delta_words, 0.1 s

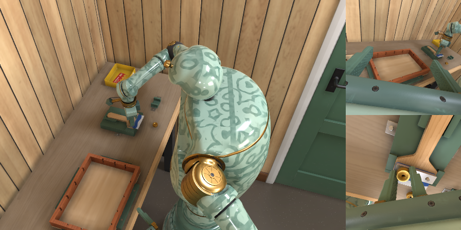R -185 1219 1027, 0 100 0, -26 0 96, 24. L -143 1010 438, -63 15 77, 77 -3 64, 110. Base. Camera 2138, 0 75 66, 100 -1 0

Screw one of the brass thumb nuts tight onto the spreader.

R down 1 cw 29 close 24 L right 0 B500500500
